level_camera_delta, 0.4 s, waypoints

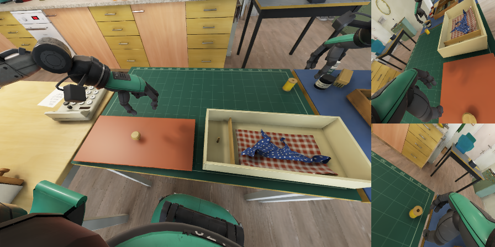R 463 304 424, -1 100 -3, 21 3 98, 50, tips 15 14 124, 23 79 125, 6 79 125, -10 40 66, -21 39 59. L -160 303 270, -2 100 -1, -90 -2 -44, 50, tips 15 -15 124, 24 -79 125, 6 -79 125, -10 -40 66, -21 -39 60. Base. Camera 422, -6 83 56, 100 7 0

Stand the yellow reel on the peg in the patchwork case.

R509500527503501499501t500501500i500499500r500500500l500500500 L461501491501509499499t500500500i500501500m500500500r500500500l500500500 B500500500
